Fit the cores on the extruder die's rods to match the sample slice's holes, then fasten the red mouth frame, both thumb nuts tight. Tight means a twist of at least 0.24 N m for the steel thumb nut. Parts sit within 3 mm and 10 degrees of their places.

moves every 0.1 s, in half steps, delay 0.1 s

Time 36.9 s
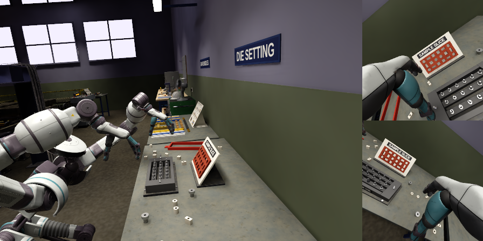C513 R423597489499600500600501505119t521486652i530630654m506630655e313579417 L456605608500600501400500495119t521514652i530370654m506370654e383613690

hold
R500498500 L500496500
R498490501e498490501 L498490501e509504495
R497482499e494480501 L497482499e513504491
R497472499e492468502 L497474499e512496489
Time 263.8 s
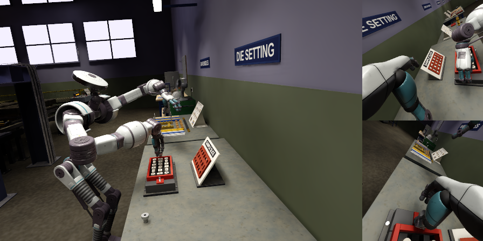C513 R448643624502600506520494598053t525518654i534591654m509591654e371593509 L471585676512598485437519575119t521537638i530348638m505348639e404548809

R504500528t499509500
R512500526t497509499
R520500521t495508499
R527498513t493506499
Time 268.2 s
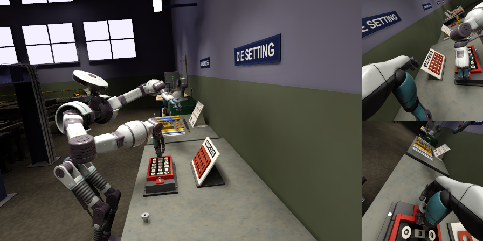C513 R450643618500600501519499598044t525527653i534591654m509591654e371591509 L472585676513598485437519575119t521537638i530348638m505348639e403548809

Rt497498500
hold
Rt499502500i500498500m500497500
R500500500t500504500i500496500m500496500
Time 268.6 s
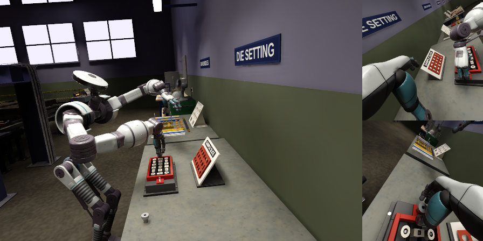C513 R450643618500600500519500598046t521525653i533591654m509591654e372591509 L471585676513598485437519575119t521537638i530348638m505348639e404548809

R500498500t500504500m500496500
Rt500504500i500496500m500496500
Rt500503500i500496500m500496500
Rt500503500i500496500m500496500
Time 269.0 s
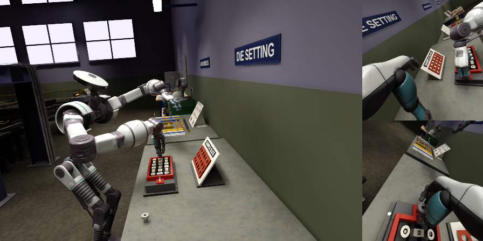C513 R450643618500600500519500598037t521529653i533586654m509586654e372591509 L472585676512598485437519575119t521537638i530348638m505348639e404548809

Rt500503500i500496500m500496500
Rt500503500i500496500m500496500
Rt500504500i500496500m500496500
Rt500504500i500496500m499500500
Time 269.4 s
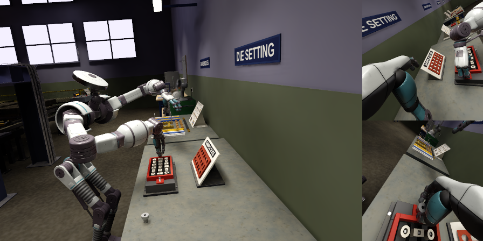C513 R450643618500600500519500598029t521533653i533581654m509581654e372591509 L472585676512598485437519575119t521537638i530348638m505348639e404548809

Rt500499500i500499500m500501500
Rt501509498i499497499m500495498
Rt502518495i499493498m500490497
R500500500499508498500t501514497i499494499m499493498
R500500500499520498500t501516496i499493498m499493498
R500500500500528500500t502518495i499492498m499492497
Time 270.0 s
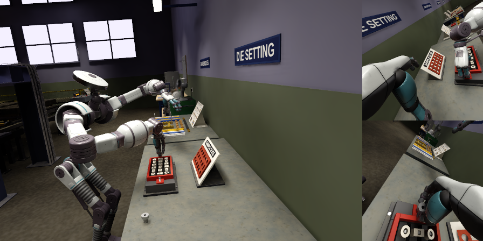C513 R450643618500600500521500598024t522535653i534579654m509580654e371591509 L472585676512598485437519575119t521537638i530348638m505348639e404548809

R500500500500532500500t503520494i499491497m500492497
R502500499500534500500t505522493i498490497m500490496e483488489
R502498499502532499500t506525492i498489496m500489495
R502498499502532499500t508526492i497488496m499488495
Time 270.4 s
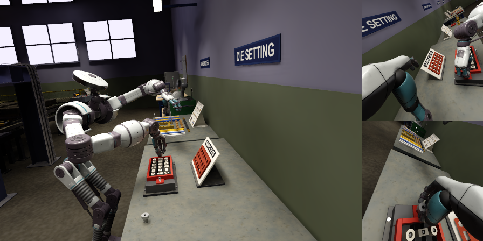C513 R450643618500600500542500591023t518536652i534579654m509579654e368589507 L471585676512598485437519575119t521537638i530348638m505348639e404548809

R502498499500534500500
R503498501500530500500
R503498501499520498500t511526491
R500498500499514498500
